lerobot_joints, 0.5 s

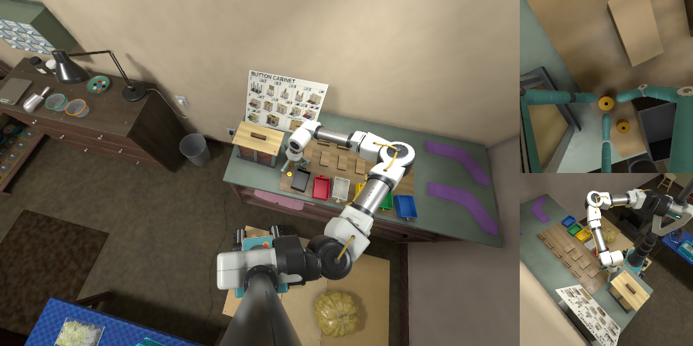R joints 103 50 -121 99 -89 65 33, 512 -222 1, 0 0 -100, -97 -25 0, 38, tips 0 -25 168, 22 13 167, -22 13 167. Torso joints 329. Base. Camera 98 -13 1030, 35 -3 -94, -9 -100 0
{"j1.pos": 102.5, "j2.pos": 49.9, "j3.pos": -121.3, "j4.pos": 99.5, "j5.pos": -88.6, "j6.pos": 65.1, "j7.pos": 33.3, "grip.pos": 22, "thumb_x.pos": 0.0, "thumb_y.pos": -25.0, "thumb_z.pos": 167.5, "index_x.pos": 22.1, "index_y.pos": 13.0, "index_z.pos": 167.3, "middle_x.pos": -22.2, "middle_y.pos": 12.6, "middle_z.pos": 167.4, "t1.pos": 329.1, "forward.pos": 0.0, "left.pos": 0.0, "turn_left.pos": 0.0}

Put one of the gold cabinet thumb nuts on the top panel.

{"j1.pos": 101.4, "j2.pos": 49.5, "j3.pos": -121.4, "j4.pos": 98.9, "j5.pos": -89.3, "j6.pos": 64.2, "j7.pos": 33.4, "grip.pos": 22, "thumb_x.pos": 0.0, "thumb_y.pos": -25.2, "thumb_z.pos": 167.6, "index_x.pos": 21.3, "index_y.pos": 12.8, "index_z.pos": 167.3, "middle_x.pos": -22.3, "middle_y.pos": 12.6, "middle_z.pos": 167.3, "t1.pos": 329.1, "forward.pos": 0.0, "left.pos": 0.0, "turn_left.pos": 0.0}
